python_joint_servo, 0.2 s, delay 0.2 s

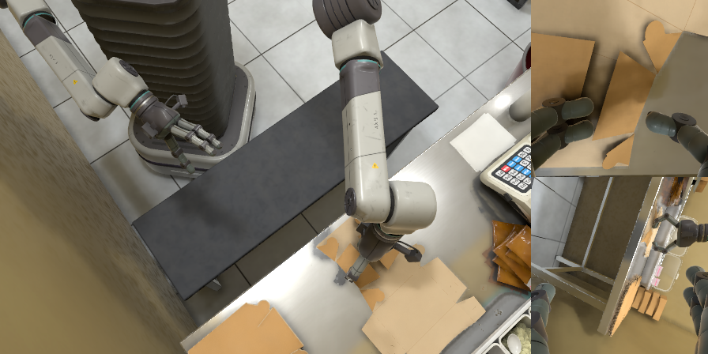R joints 14 8 -48 87 -142 24 135, 449 212 59, 49 78 -39, -6 48 88, 126, tips 0 -75 146, 12 74 147, -12 74 147. L joints 34 41 -16 62 51 -74 145, 619 579 18, 29 -11 -95, 85 -43 31, 45, tips 0 32 130, 12 -31 130, -12 -31 130. Torso joints 323. Camera 750 392 869, -32 -4 -95, -13 99 1
right.servo_j([0.251, 0.131, -0.840, 1.518, -2.470, 0.423, 2.350])
right.gripper.move(0.126)
right.move_thumb(0.000, -0.075, 0.146)
right.move_index(0.012, 0.074, 0.147)
right.move_middle(-0.012, 0.074, 0.147)
left.servo_j([0.595, 0.707, -0.281, 1.078, 0.895, -1.285, 2.533])
left.gripper.move(0.045)
left.move_thumb(0.000, 0.032, 0.130)
left.move_index(0.012, -0.031, 0.130)
left.move_middle(-0.012, -0.031, 0.130)
torso.move(0.323)

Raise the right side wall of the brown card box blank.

left.servo_j([0.616, 0.689, -0.295, 1.051, 0.883, -1.274, 2.533])
left.gripper.move(0.046)
left.move_index(0.012, -0.030, 0.131)
left.move_middle(-0.012, -0.030, 0.131)
